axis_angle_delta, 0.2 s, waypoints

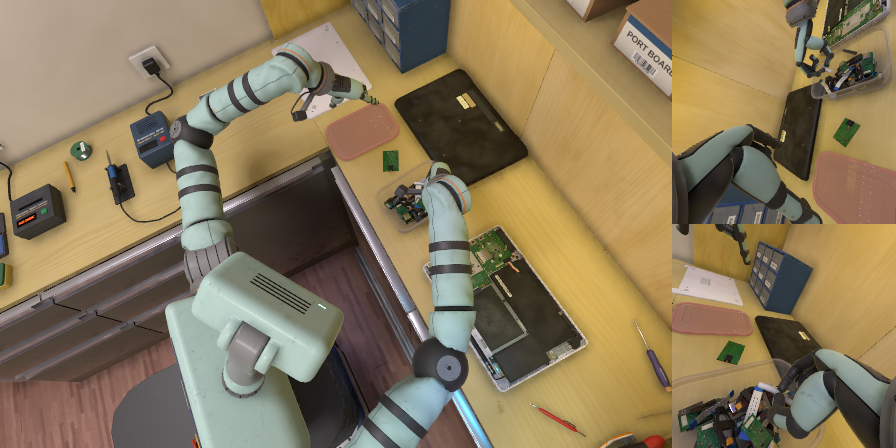R 628 243 75, -21 24 -95, 76 65 -1, 0, tips 15 29 91, 17 44 92, 5 38 53. L 563 460 175, 14 28 -95, -89 45 0, 61, tips 13 11 103, 13 -89 104, 5 -37 63. Camera 388 -146 969, 2 41 -91, 89 -41 -17

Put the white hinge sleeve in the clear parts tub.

right position: 0.4 0.3 -2.6; rotation: 0.14 -0.45 0.88 0.6; gripper: 0.1; thumb: 0.2 1.0 -0.5; index: 0.1 -1.0 -0.6; middle: 0.0 0.0 0.0
left position: 0.0 0.0 0.0; gripper: 6.0; thumb: 0.0 0.0 0.0; index: 0.0 0.0 0.0; middle: 0.0 0.0 0.0
